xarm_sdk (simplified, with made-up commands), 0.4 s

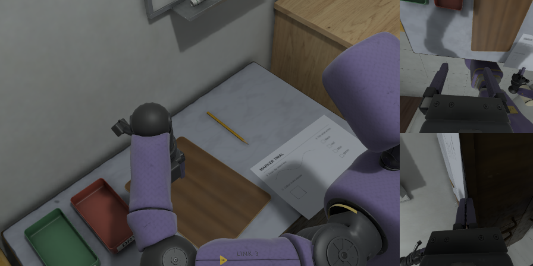R 230 -181 12, 94 -5 -34, -34 2 -94, 2. L 399 241 279, 0 0 -100, 0 -100 0, 68. Camera -9 461 972, 50 -39 -77, -66 -75 -6
right.set_servo_cartesian([229.9, -181.0, 12.3, -110.1, 0.0, -93.1])
right.set_gripper_position(20)
left.set_servo_cartesian([399.0, 240.8, 278.5, -180.0, 0.1, 0.0])
left.set_gripper_position(850)

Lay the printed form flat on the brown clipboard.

right.set_servo_cartesian([234.4, -182.7, 16.5, -110.4, 0.1, -92.3])
right.set_gripper_position(0)
left.set_servo_cartesian([399.0, 240.8, 278.4, -180.0, 0.1, 0.0])
